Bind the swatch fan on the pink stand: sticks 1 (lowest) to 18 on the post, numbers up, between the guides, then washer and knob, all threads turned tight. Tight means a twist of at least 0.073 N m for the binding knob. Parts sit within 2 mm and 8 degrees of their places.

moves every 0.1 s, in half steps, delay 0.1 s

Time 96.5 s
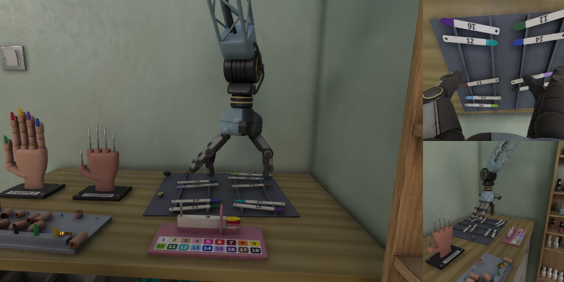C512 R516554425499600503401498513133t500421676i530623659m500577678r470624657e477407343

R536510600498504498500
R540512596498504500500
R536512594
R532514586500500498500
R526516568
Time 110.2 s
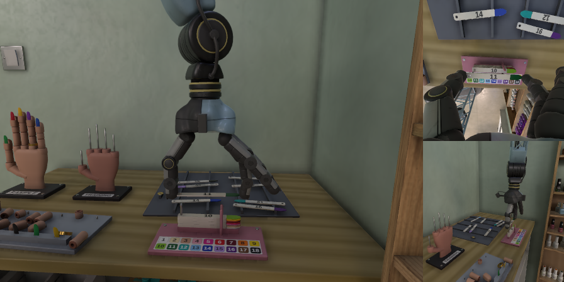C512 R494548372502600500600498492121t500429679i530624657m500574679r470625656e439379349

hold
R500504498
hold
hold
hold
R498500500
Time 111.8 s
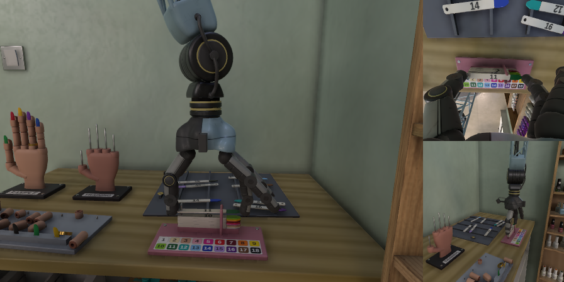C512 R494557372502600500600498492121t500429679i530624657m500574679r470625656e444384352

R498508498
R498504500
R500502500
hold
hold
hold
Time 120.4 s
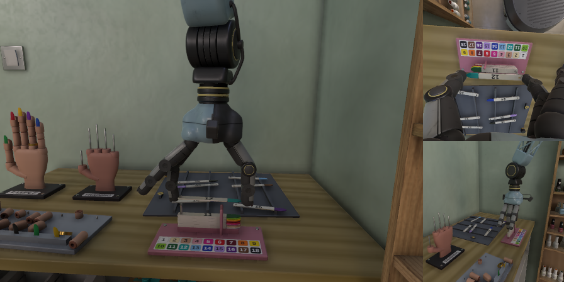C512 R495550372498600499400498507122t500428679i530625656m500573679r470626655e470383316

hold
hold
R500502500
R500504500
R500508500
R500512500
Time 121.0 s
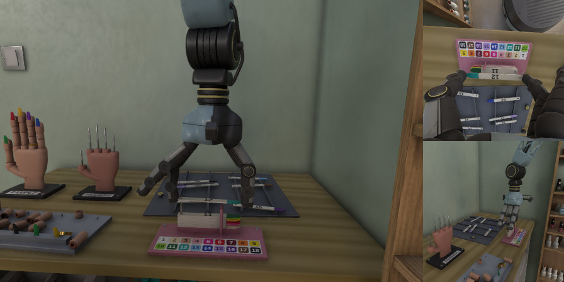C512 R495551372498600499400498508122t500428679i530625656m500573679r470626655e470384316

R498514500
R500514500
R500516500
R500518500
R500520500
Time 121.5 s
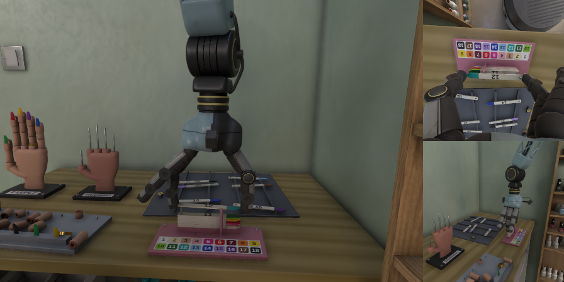C512 R495554372498600499400498508122t500428679i530625656m500573679r470626655e472386318

R500520500
R500514500
R500508500
hold
hold
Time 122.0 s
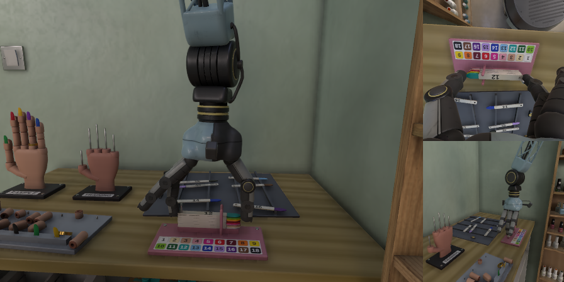C512 R495558372498600499400498508122t500428679i530625656m500574679r470626655e473388320

hold
Rt500502501m500497501
Rt500499500m500499500
Rm500501500
Rt500499500
Rt500499500m500501500
Rt500498500m500501500
Rt500496500m500504500
Rt500497500
Rt500495499r500499501
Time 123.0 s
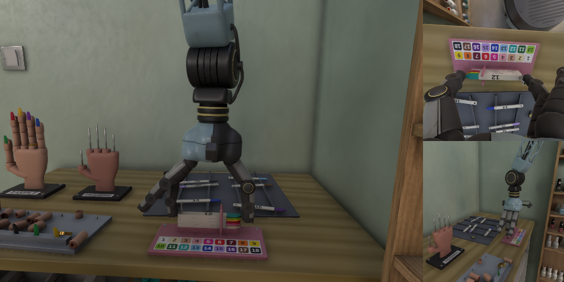C512 R495559372498600499400498508132t500424679i530625656m500579679r470626655e473388320

Rt500496498
Rt500496498i500500501
Rt500497498r500499501
hold
Rt500498499m500501500
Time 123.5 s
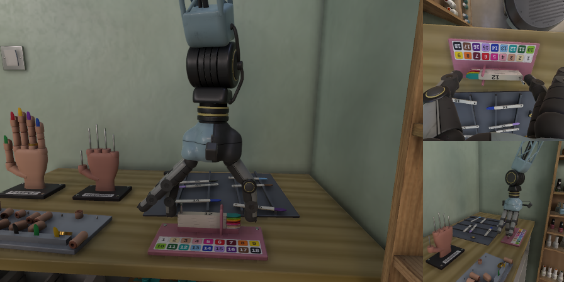C512 R495559372498600499400498508136t500419677i530625657m500579679r470625656e473388320

hold
R502494506t500502500m500498500
R506480516t500503501i500500499m500496501r500499501
R516474538t500501500i500501499m500500499r500499500
R526476564500502500500t500499500m500501500r500499500
R532486586t500502500i500502498m500496501r500499501
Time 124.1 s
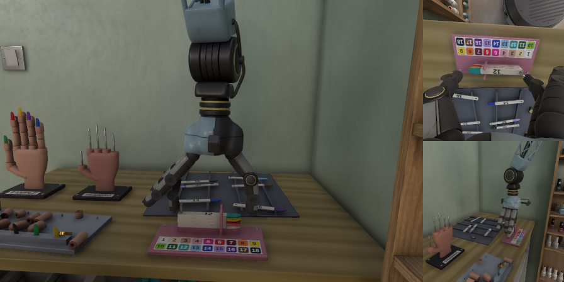C512 R497555375498600499400498508134t500420677i530621660m500578679r470624658e473388320

R536490596t500500499i500503497m500499500r500502499
R538494598t500501500m500498500r500501500
R540498602502502498500t500504501i500501499m500494501r500496504
R540502602t500500499i500504497m500501500r500499500
R540502600502502498500t500499499i500505496m500502499r500501499
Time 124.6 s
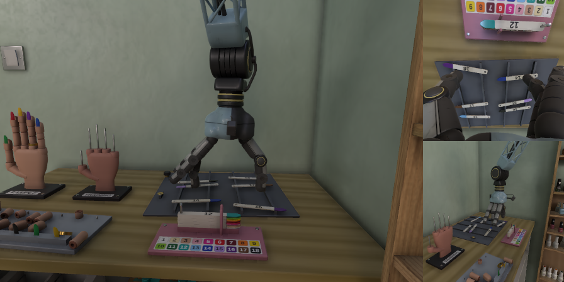C512 R506553400498600499400498509130t500421676i530621661m500575679r470624658e476397330

R538504600t500498499i500504496
R540506600500502498500
R540510600
R540510600502502498500i500504496
R538514594i500503497
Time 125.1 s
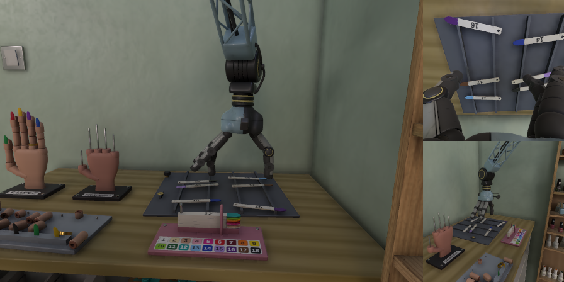C512 R517554426498600499401498511133t500421676i530621660m500577678r470625656e479413345

R534516590
R528520576
R524520560
R518520538i500503497
R508516522
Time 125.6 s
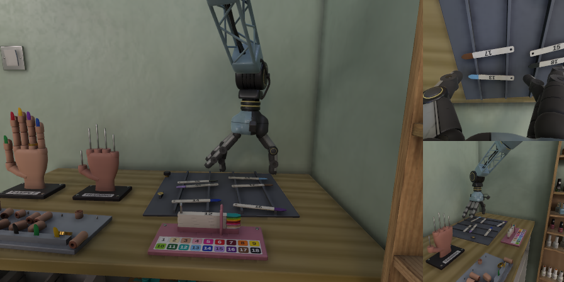C512 R525559447498600499401498512133t500421676i530620661m500577678r470625657e480432358

R502512508
R502504502502502498500i500503497
hold
Ri500503497
Ri500507494
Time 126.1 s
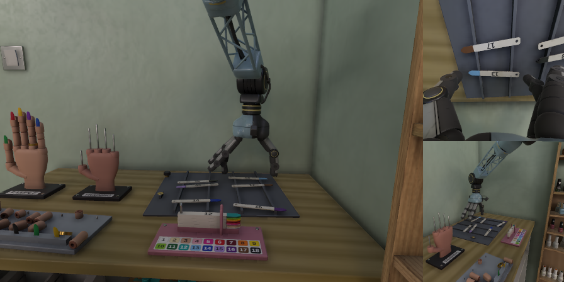C512 R527561450499600500401499512133t500421676i530618663m500577678r470625657e480436360

hold
Ri500508493
R498504502i500503497
R496512502
R496518504500498500500
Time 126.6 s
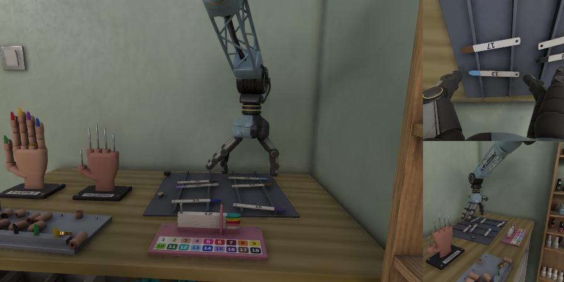C512 R527561450499600500401499512133t500421676i530625657m500577678r470625657e480436360

R498520502
R498516502
R500512500
R500506500
hold
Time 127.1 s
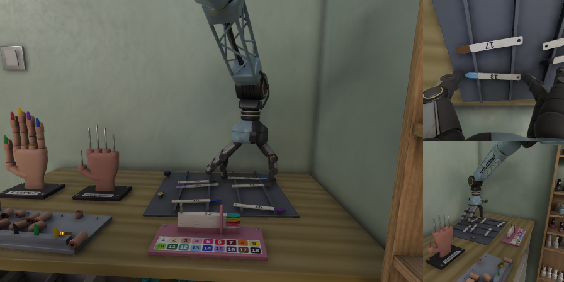C512 R526566450499600500401499511133t500421676i530625657m500577678r470625657e480439362

hold
hold
Rt500507502i500501499m500495501r500501499
hold
Ri500501499m500495501
Rt500507502m500495501
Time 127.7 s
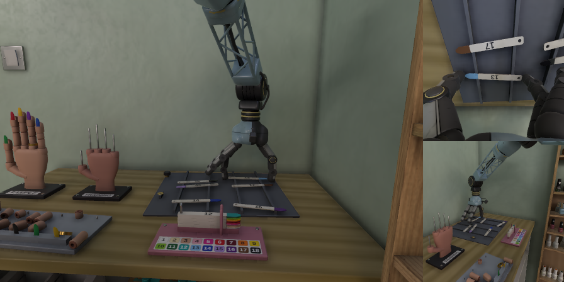C512 R526566450499600500401499511124t500425677i530626656m500573679r470626656e480439362

Rm500495501
Rt500507502
hold
hold
Rt500507501
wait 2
R496482494
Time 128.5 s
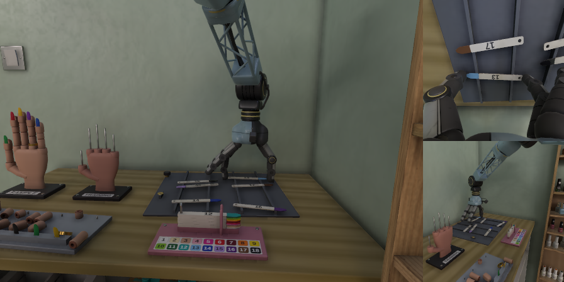C512 R526566450499600500401499511122t500429678i530626656m500574679r470626656e480439362

R492462484
R484446460e506436460
R476446434e506416444
R470452414
R464458404500498502500
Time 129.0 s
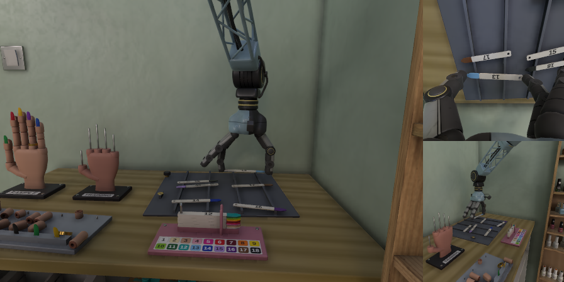C512 R522556441499600500401499512121t500429679i530626656m500574679r470626656e480426354

R460468398
R460474394498498502500
R460480394
R460484394498498502500
R460488392
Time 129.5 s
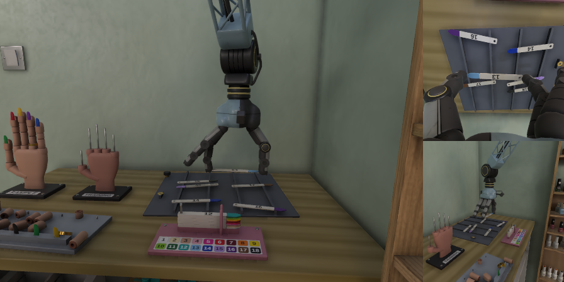C512 R512548414499600501401499510121t500429679i530626656m500574679r470626656e477403338

R460490392498498502500
R460494394
R460498396498498500500
R462502400
R466504408498498502500
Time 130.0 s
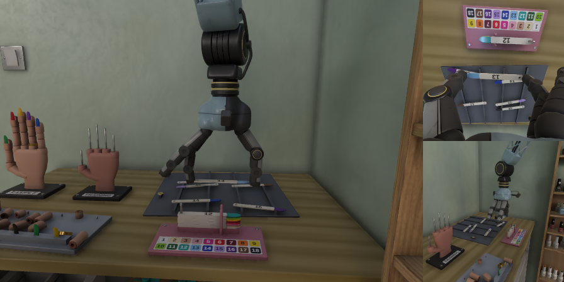C512 R502547387500600500400500508121t500429679i530626656m500574679r470626656e471388323

R472508426
R478510444
R486512468
R494510482500500500500
R498508494
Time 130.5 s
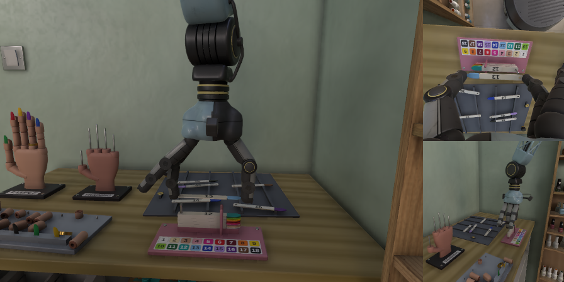C512 R496549372499600500400499508121t500429679i530626656m500574679r470626656e469382316

hold
R500500500
hold
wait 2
R498502502
R498504502
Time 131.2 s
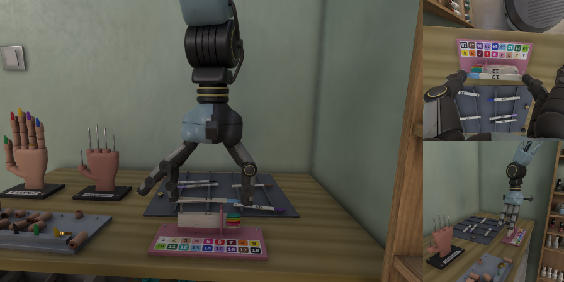C512 R496550372499600500400499508121t500429679i530626656m500574679r470626656e469383316

R500508502
R500510500
R500512500
R498514500
R500516500
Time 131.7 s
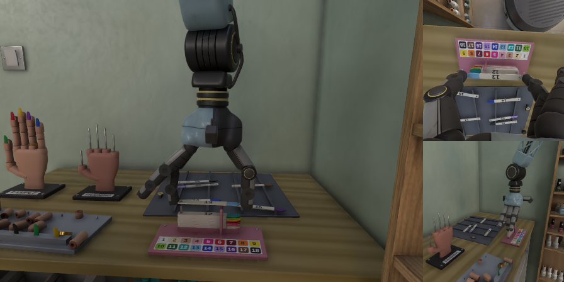C512 R495552372499600500400499508121t500429679i530626656m500574679r470626656e470384317

R500516500
R500516500
R500516500
R500514500
R500508500
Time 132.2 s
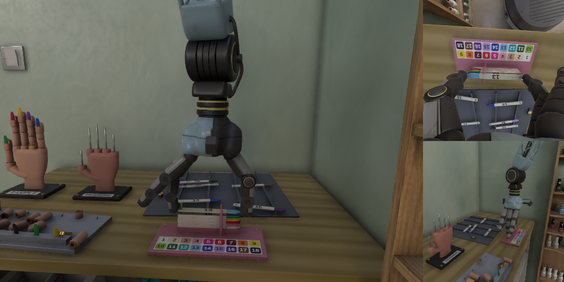C512 R495556372499600500400499508121t500429679i530626656m500574679r470626656e471386320

R498504500
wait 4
Rt500503501m500496501
Rt500501500m500499500
Rt500499500m500501500
hold
Rt500499500m500501500
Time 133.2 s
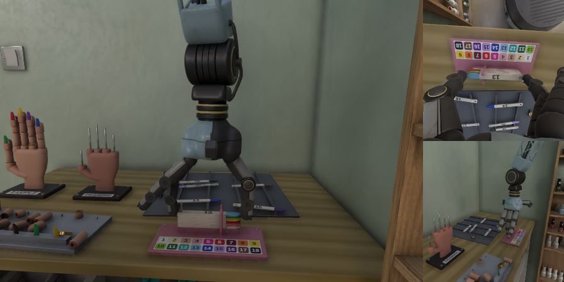C512 R495557372499600500400499508124t500428679i530626656m500576679r470626656e472387320

Rt500499500m500501500
Rt500496500m500504500
hold
Rt500494499m500502500
Rt500494499i500499501r500499501
Rt500495498
Rt500496498
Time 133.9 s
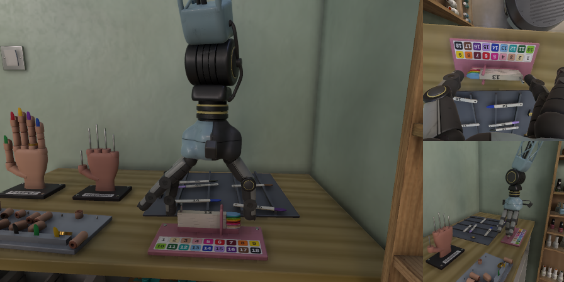C512 R495558372499600500400499508135t500421678i530626656m500580678r470626656e472387320

hold
Rt500498499
hold
R500494502t500502500m500499500
R498480510i500499501r500499501
R494470524500498500500t500505501i500495504m500494501r500496503
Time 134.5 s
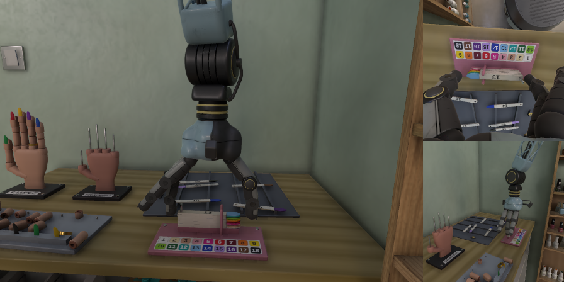C512 R495557372499600500400499508137t500419676i530625657m500580679r470625657e472387320

R486472552500494500500t500501500i500500501m500499500r500499500
R482484576500490500500m500499500r500501499
R480496594500488500500t500503501i500499501m500495501r500499501
R478508596500488500500t500499499i500502499m500500499r500501499e504532552
R478520590500488500500m500502499
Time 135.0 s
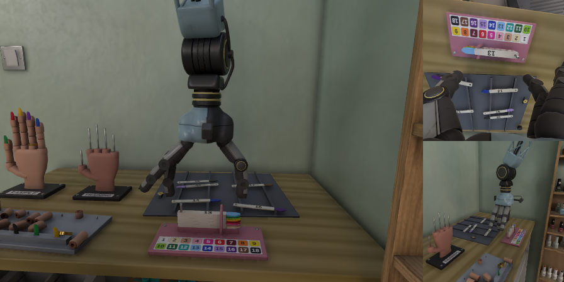C512 R492552387499600500400499502131t500422677i530623658m500576679r470624658e469387326

R480526578500490500500t500498499m500503499
R486530558500492500500
R490530538r500501500
R496524520
R498516508
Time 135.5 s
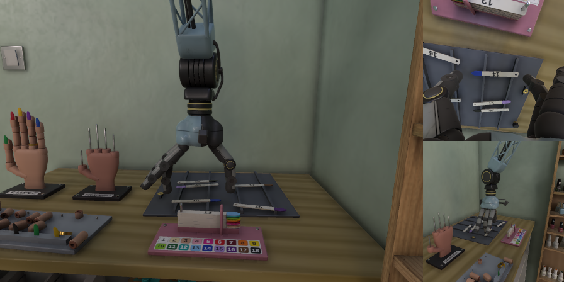C512 R488559404498600499400498494133t500421676i530625657m500577678r470625657e471397338

R500506502
hold
hold
R496504502
R494508502
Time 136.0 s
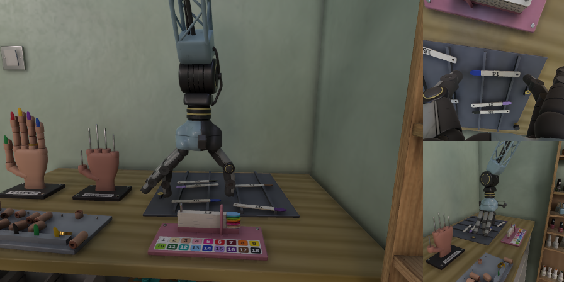C512 R488561406499600499400499494133t500421676i530625657m500577678r470625657e471398340

R494512502
R496512500502500498500
R498516500
R498518500
R498516500
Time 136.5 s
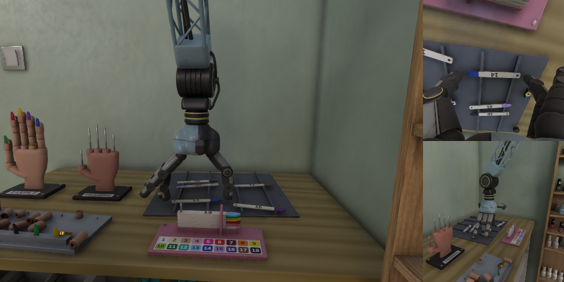C512 R487564406499600500400499494133t500421676i530625657m500577678r470625657e471400342

R500510500
hold
hold
hold
Rt500507502i500501499m500495501r500501499
hold
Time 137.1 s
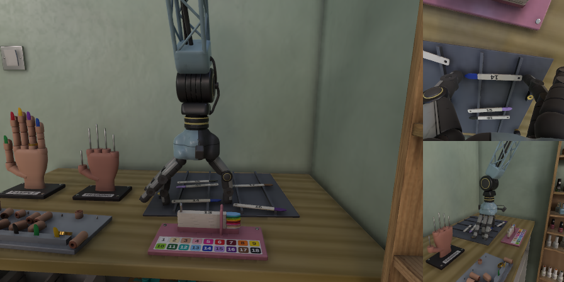C512 R487566406499600500400499494133t500421676i530625657m500577678r470625657e471401343

Rm500495501
Rt500507502m500495501r500501499
Rm500495501r500501499
Rt500507502r500501499
hold
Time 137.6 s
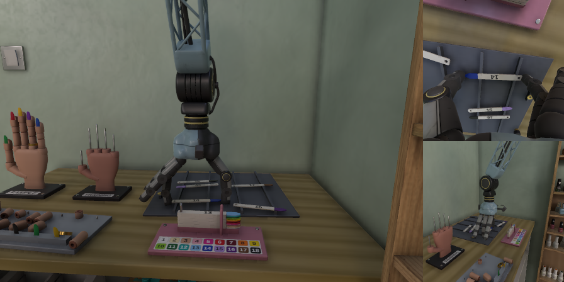C512 R487566406500600500400500494122t500426678i530626656m500572679r470627655e471400343

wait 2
R500484498t500507502
R500464492
R504444478m500495501
R508438462500502502500
R516442446500506502500
